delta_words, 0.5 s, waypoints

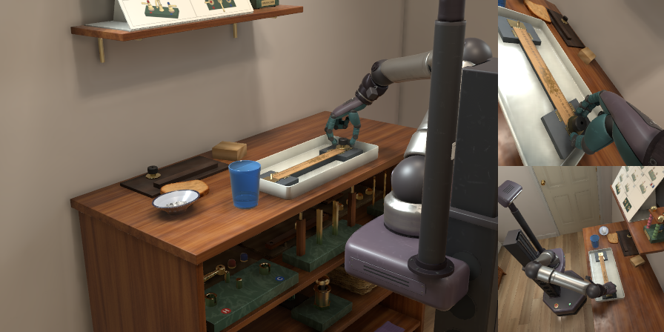R 271 591 1844, 1 100 0, -97 1 24, 38, tips 15 21 124, 24 73 125, 7 73 125, -10 41 66, -21 39 60. Base. Camera 642, -1 34 94, 100 3 0

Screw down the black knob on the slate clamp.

R right 1 down 1 away 2 ccw 62 close 12t499507500i500492501m500493500r500500500l500500500 B500500500
